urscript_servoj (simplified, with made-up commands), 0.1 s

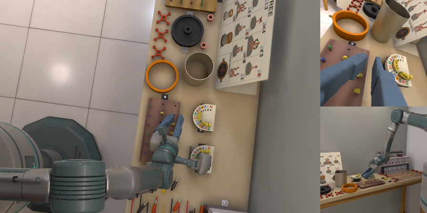R joints -7 65 96 95 47 12, 623 261 70, 19 76 -62, 98 -10 18, 15. Torso joints 380. Base. Camera 559 135 1301, 0 13 -99, 99 13 1
servoj([-0.1303, 1.1280, 1.6719, 1.6629, 0.8270, 0.2058])
rq_move(211)
set_torso([0.380])
set_base([0.000, 0.000, 0.0000])

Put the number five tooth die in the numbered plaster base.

servoj([-0.1167, 1.1704, 1.6280, 1.5643, 0.8601, 0.2109])
set_base([0.000, 0.000, -0.0002])
